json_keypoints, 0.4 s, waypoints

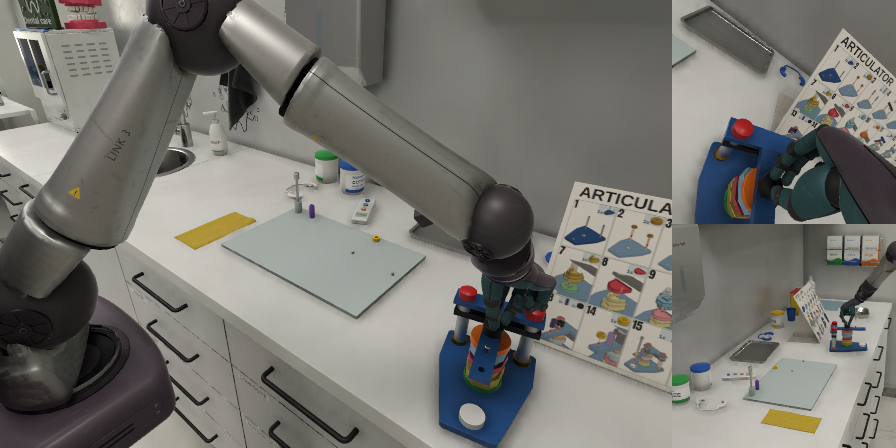R 498 -378 145, 0 0 -100, 99 -15 0, 4, tips 14 37 124, 24 55 125, 6 56 125, -10 40 66, -21 39 59. Base. Camera -4 -484 549, 68 56 -48, 63 -77 -1
{"arm": {"points": [497.6, -378.1, 264.8, 486.1, -376.4, 144.8, 509.4, -379.9, 144.8], "thumb": [13.7, 36.8, 124.4], "index": [23.7, 54.5, 124.6], "middle": [6.4, 56.2, 124.8], "ring": [-9.5, 40.3, 66.0], "little": [-21.4, 39.4, 59.5]}, "base": [0.0, 0.0, 0.000]}

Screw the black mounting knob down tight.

{"arm": {"points": [496.4, -378.2, 260.6, 488.9, -368.6, 140.6, 503.8, -387.3, 140.5], "thumb": [15.6, 37.8, 124.4], "index": [23.7, 57.0, 125.6], "middle": [6.3, 56.8, 125.0], "ring": [-9.5, 40.3, 66.2], "little": [-21.0, 39.4, 59.7]}}
